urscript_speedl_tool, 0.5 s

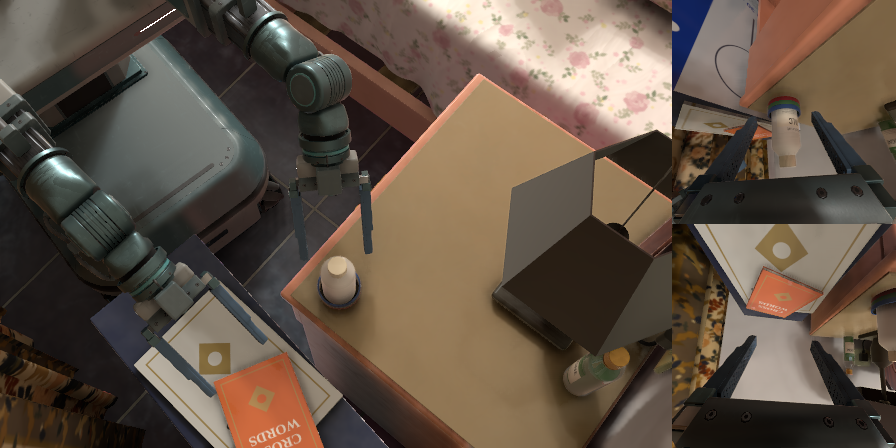R -160 917 178, 62 53 -58, 69 0 73, 80. L -30 966 348, 7 73 -68, 100 0 9, 80. Camera 1019, -3 93 37, 100 3 0

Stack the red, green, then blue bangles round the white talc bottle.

speedl(in_tool([0.000, 0.000, 0.000, 0.00, 0.00, 0.00]), a=5) # right
rq_move(0) # right
speedl(in_tool([0.035, 0.004, -0.055, 0.00, -0.10, 0.01]), a=5) # left
rq_move(0) # left
